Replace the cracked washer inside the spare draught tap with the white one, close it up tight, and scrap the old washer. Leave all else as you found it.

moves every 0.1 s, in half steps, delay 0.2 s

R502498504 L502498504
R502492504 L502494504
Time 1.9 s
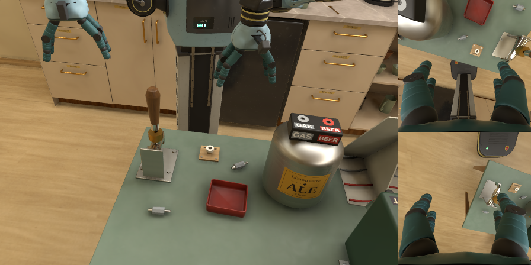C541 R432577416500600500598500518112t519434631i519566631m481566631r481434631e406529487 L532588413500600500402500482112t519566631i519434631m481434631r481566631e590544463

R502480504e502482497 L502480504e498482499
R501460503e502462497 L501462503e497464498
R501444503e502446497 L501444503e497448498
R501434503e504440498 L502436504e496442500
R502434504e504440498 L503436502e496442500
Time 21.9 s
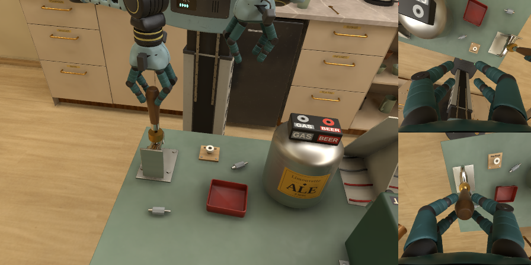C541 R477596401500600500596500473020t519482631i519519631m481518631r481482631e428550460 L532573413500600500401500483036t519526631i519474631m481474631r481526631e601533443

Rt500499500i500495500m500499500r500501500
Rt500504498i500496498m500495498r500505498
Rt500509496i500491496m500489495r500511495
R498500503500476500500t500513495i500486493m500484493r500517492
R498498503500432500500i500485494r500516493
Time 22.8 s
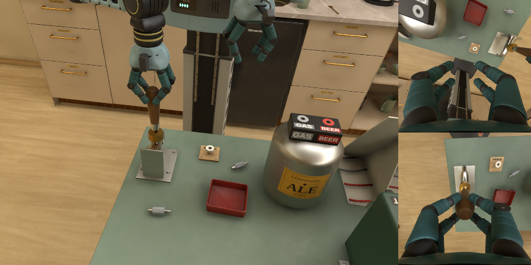C541 R477596401500600500600500495011t519487630i519515630m481512630r481488630e429551460 L532573413500600500401500483036t519526631i519474631m481474631r481526631e601533443

R500498504500350500500
R500498504500350500500
R498498503500350500500
R498498503498350499500
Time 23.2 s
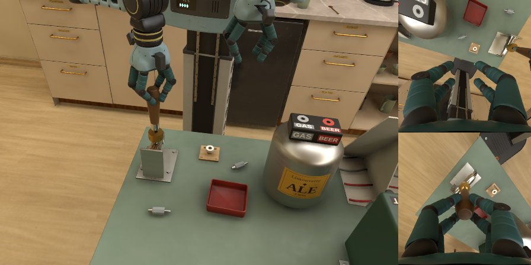C541 R477596401500600500572500569011t519488630i519515630m481512630r481488630e428551460 L532573413500600500401500483036t519526631i519474631m481474631r481526631e601533444

R498498503498350499500
R498498503498350499500
R498498503497350501500
R498498503497348501500
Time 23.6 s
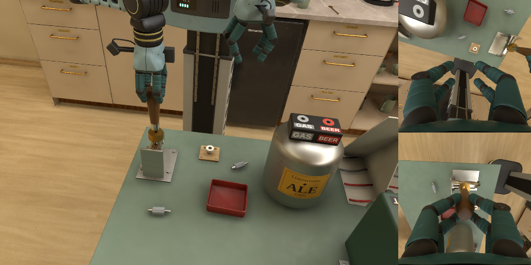C541 R477596401500600500497500600011t520488630i519515630m481512630r481488630e428551460 L532573413500600500401500483036t519526631i519474631m481474631r481526631e601533444

R498498503500348500500
R498498503500350500500
R499498502500350500500
R499498502498350499500
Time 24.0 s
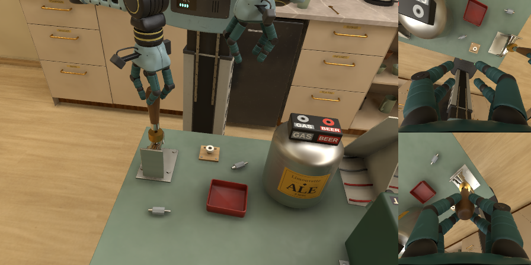C541 R477596402500600500424500565010t520488630i519514630m481512630r481488630e428551460 L532573413500600500401500483036t519526631i519474631m481474631r481526631e601533443

R499498502498350499500
R499498502498350499500
R499498502500350500500
R499498502500348500500t499508497i501485493m501487494r501512495
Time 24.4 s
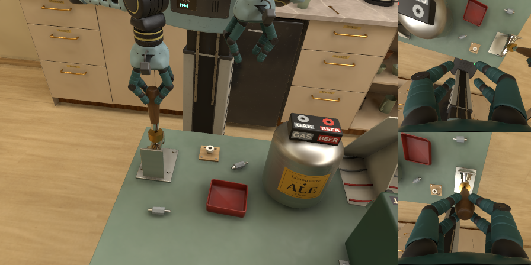C541 R477596402500600500401500487010t520488630i519514630m481512630r481488630e428551460 L532573413500600500401500483036t519526631i519474631m481474631r481526631e601533443

R499498502500348500500
R499498502500350500500
R499498502500350500500
R501498503500350500500
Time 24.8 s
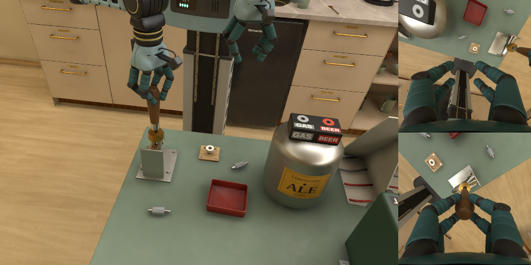C541 R477596402500600500444500417010t520488630i519514630m481512630r481488630e428551460 L532573413500600500401500483036t519526631i519474631m481474631r481526631e601533443

R501498503498370499500t499504498i501492497m501493497r501506497
R501498503498408499500t500500499i500501500m500500501r500501500
R501496503500446500500t500498500i500502500m500502500r500498500
Rt500496500i500504500m500504500r500496500
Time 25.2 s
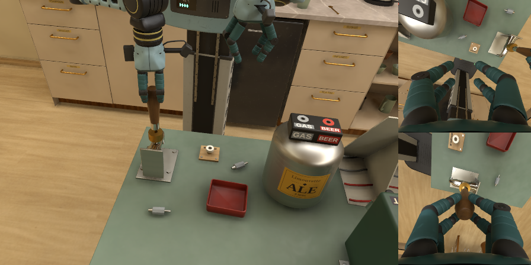C541 R477596401500600500521500402011t519487630i519514630m481512630r481488630e428551460 L532573413500600500401500483036t519526631i519474631m481474631r481526631e601533443

Rt499492501i500507500m500508500r500492500 L501498503
Rt499491500i500508500m500509500r500491500
Rt499494500i500504500r500492500
Rt500498500m500503500r500497500
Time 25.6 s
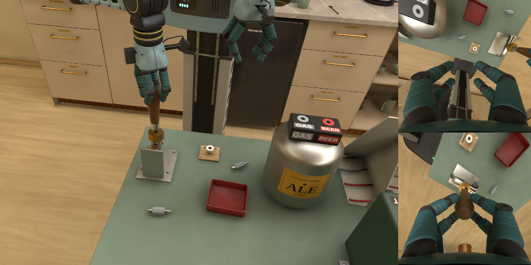C541 R477596401500600500543500410020t519482630i519519630m481516630r481483630e429551460 L532573413500600500401500483036t519526631i519474631m481474631r481526631e601533443

R498500503500508500500i500499501
R498500503500548500500
R498500503500592500500
R498498503500626500500
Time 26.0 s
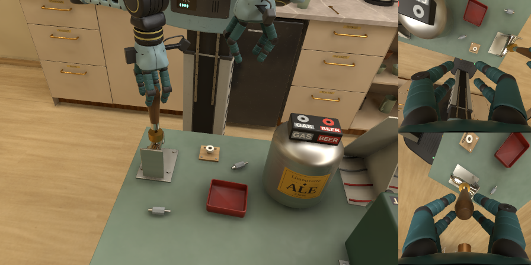C541 R477596401500600500543500410030t519477631i519523631m481523631r481477630e429551460 L532573413500600500401500483036t519526631i519474631m481474631r481526631e601533444

R498498503498642499500r500501501
R498498503498648499500
R498500503500648500500
R499500502500650500500
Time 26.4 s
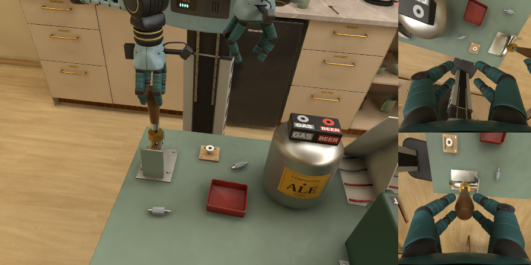C541 R477596401500600500486500401029t519477631i519522631m481523631r481477631e429551460 L532573413500600500401500483036t519526631i519474631m481474631r481526631e601533443

R499498502500650500500
R501498503500650500500
R500498504500650500500
R500498504500650500500
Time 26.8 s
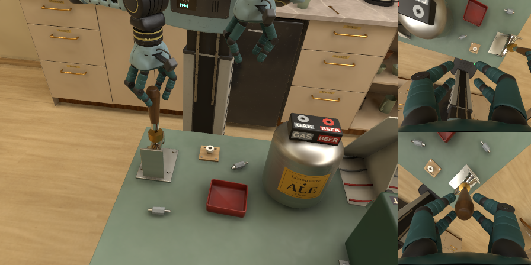C541 R477596401500600500417500444029t519477631i519522631m481523631r481478631e429551460 L532573413500600500401500483036t519526631i519474631m481474631r481526631e601533443

R498498503500650500500
R498500503500650500500
R498500503500650500500
R498500503500650500500
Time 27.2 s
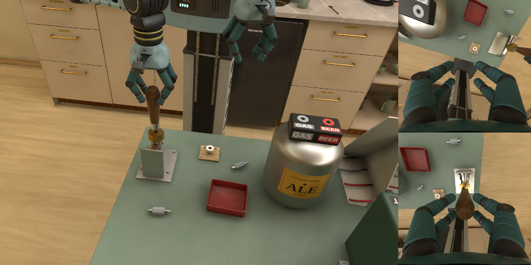C541 R477596401500600500403500524029t519477631i519522631m481523631r481478631e429551460 L532573413500600500401500483036t519526631i519474631m481474631r481526631e601533443

R499498502500650500500
R499498502500650500500
R500498504500650500500
R500498504500650500500
